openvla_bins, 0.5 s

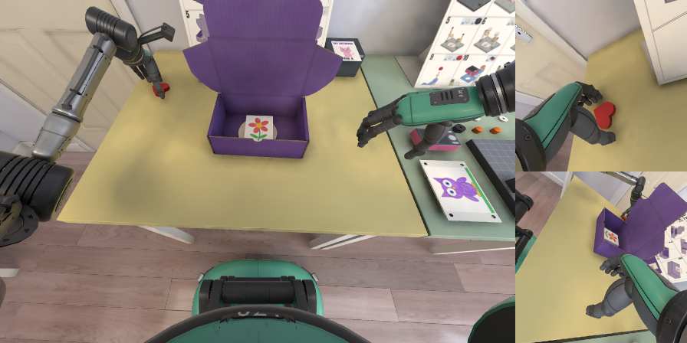R 268 -50 366, -2 48 88, -93 -33 16, 80, tips 15 -1 124, 21 94 125, 4 94 125, -12 95 122, -28 96 107. L -321 -280 574, -1 49 87, 39 81 -44, 74, tips 15 -2 125, 21 -91 125, 4 -91 125, -13 -92 122, -28 -93 108. Base. Head 0 45. Camera 1147, 0 -48 -88

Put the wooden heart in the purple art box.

128 128 128 128 128 128 212 128 128 128 128 128 128 128 128 128 128 128 128 128 128 128 128 131 133 128 128 128 197 128 128 128 128 128 128 128 128 128 128 128 128 128 128 128 128 128 128 128 128
